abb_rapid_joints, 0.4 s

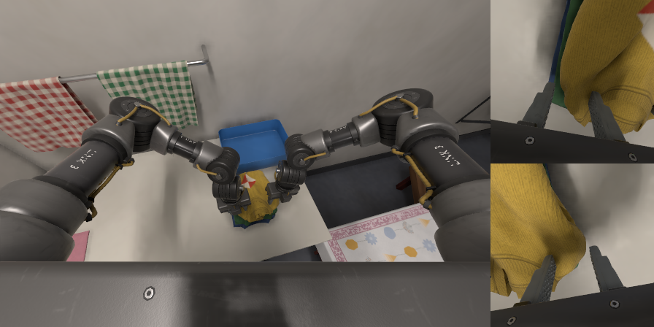R joints 80 17 -122 106 -53 -17 -20, 407 -125 74, -2 9 -100, 25 -96 -9, 45. L joints 76 4 -119 106 -57 -24 22, 368 28 74, 3 -12 -99, 25 -96 12, 45. Torso joints 856. Base. Head 0 56. Camera 121 0 760, 56 0 -83, 0 -100 0
T_ROB_R: MoveAbsJ [80.1,17.4,-122.2,105.9,-53.1,-16.5,-20.0], vmax, fine, tool0;
T_ROB_R: g_MoveTo 45.3;
T_ROB_L: MoveAbsJ [76.4,4.3,-119.0,106.0,-57.4,-23.8,22.3], vmax, fine, tool0;
T_ROB_L: g_MoveTo 45.4;
Set_torso [855.8];
Set_base [0.0,0.0,0.0];
Set_head [0.0,56.0];

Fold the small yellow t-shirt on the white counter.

T_ROB_R: MoveAbsJ [78.8,17.3,-122.6,104.5,-52.3,-17.0,-21.3], vmax, fine, tool0;
T_ROB_L: MoveAbsJ [75.3,3.9,-119.5,104.4,-57.0,-24.1,21.4], vmax, fine, tool0;
